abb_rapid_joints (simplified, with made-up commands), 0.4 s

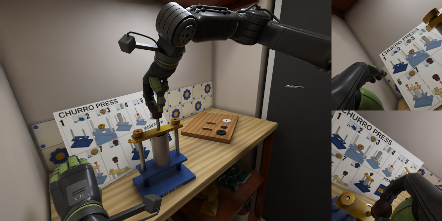R joints 116 -4 -95 84 79 -94 100, 475 96 272, 1 -2 -100, 96 -26 2, 29, tips 16 23 124, 25 67 125, 7 67 126, -11 43 56, -22 42 51. L joints -1 15 23 120 54 -43 -30, 510 319 131, 76 -14 -64, -63 11 -77, 96, tips 15 12 123, 21 -106 124, 4 -106 125, -13 -107 122, -28 -104 102. Torso joints 397. Base. Camera 143 383 407, 68 -66 -32, -72 -69 -9
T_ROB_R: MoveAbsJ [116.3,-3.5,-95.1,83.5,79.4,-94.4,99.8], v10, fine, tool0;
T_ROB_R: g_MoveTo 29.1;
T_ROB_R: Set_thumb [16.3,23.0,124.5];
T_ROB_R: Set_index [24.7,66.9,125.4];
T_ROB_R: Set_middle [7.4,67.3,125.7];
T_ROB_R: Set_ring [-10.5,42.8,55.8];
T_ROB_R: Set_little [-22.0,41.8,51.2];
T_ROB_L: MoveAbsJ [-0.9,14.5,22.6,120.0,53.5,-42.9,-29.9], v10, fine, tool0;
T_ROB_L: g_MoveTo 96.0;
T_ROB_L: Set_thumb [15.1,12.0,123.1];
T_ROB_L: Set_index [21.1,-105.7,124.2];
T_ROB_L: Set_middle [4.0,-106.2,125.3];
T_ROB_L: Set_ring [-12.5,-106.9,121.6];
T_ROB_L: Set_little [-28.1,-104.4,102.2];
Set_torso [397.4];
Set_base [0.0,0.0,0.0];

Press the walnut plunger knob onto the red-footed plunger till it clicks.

T_ROB_R: MoveAbsJ [113.8,-3.6,-95.1,84.1,77.5,-94.6,100.6], v30, fine, tool0;
T_ROB_R: g_MoveTo 14.1;
T_ROB_R: Set_thumb [19.7,59.8,110.4];
T_ROB_R: Set_index [21.5,48.7,119.5];
T_ROB_R: Set_middle [5.9,47.8,117.6];
T_ROB_R: Set_ring [-10.8,43.1,55.3];
T_ROB_R: Set_little [-21.3,40.9,52.0];
T_ROB_L: MoveAbsJ [-0.7,14.6,22.5,119.8,53.4,-43.0,-29.8], v10, fine, tool0;
